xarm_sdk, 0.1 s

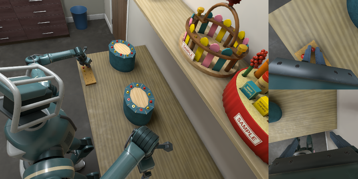R 385 -288 413, 0 0 -100, 0 -100 0, 110. L 314 654 38, 23 25 -94, 71 -70 -1, 14. Base. Camera 263 -437 1080, 26 56 -79, 94 -33 7
right.set_servo_cartesian([384.8, -287.8, 413.0, -180.0, 0.0, 0.0])
right.set_gripper_position(850)
left.set_servo_cartesian([313.8, 654.2, 38.0, -179.6, -20.0, 45.5])
left.set_gripper_position(107)
base.move(0.0, 0.0, 0.0)

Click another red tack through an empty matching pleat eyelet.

left.set_servo_cartesian([313.8, 654.2, 40.0, -179.6, -20.0, 45.5])
left.set_gripper_position(0)
base.move(0.1, -0.1, 0.0)
